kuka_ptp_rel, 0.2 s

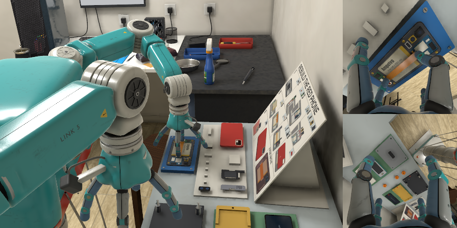R joints 102 95 -70 127 121 -98 -33, 315 -329 285, 0 0 -100, 0 100 0, 126, tips 0 -73 123, 72 0 123, 0 72 123, -72 0 123. L joints 76 72 -86 122 -96 71 -31, 382 283 33, 0 0 -100, -12 -99 0, 80, tips 0 48 123, 83 0 118, 0 -45 123, -84 0 118. Torso joints 413. Base. Camera 410 -782 687, -4 89 -45, 100 2 -5

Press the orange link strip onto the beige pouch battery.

L: PTP_REL {A1 0.12, A2 0.50, A3 0.18, A4 -0.32, A5 0.50, A6 0.11, A7 -0.87}
L: GRIP(65.2)
